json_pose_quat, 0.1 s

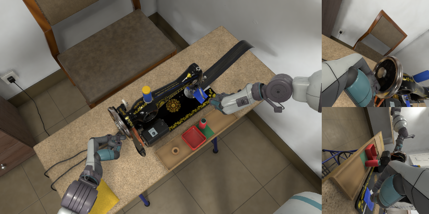R 589 -366 830, 70 1 -71, 2 100 3, 0, tips 21 46 153, 25 70 155, 9 55 92. L 655 30 888, 0 -93 -38, -95 -12 30, 0, tips 30 -54 100, 27 -53 151, 8 -54 93. Base. Camera 324 61 1800, 35 -21 -91, -59 -81 -3
{"right": {"position": [0.589, -0.366, 0.830], "rotation": [0.381, 0.014, 0.924, 0.009], "gripper": 0.000, "thumb": [0.021, 0.046, 0.153], "index": [0.025, 0.070, 0.155], "middle": [0.009, 0.055, 0.092]}, "left": {"position": [0.655, 0.030, 0.888], "rotation": [0.454, 0.673, -0.485, 0.325], "gripper": 0.000, "thumb": [0.030, -0.054, 0.100], "index": [0.027, -0.053, 0.151], "middle": [0.008, -0.054, 0.093]}, "base": [0.000, 0.000, 0.000]}

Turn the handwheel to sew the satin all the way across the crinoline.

{"right": {"position": [0.589, -0.367, 0.830], "rotation": [0.381, 0.015, 0.925, 0.010], "middle": [0.009, 0.055, 0.093]}, "left": {"position": [0.662, 0.022, 0.937], "rotation": [0.455, 0.670, -0.490, 0.321], "thumb": [0.030, -0.055, 0.099], "index": [0.027, -0.052, 0.150]}}
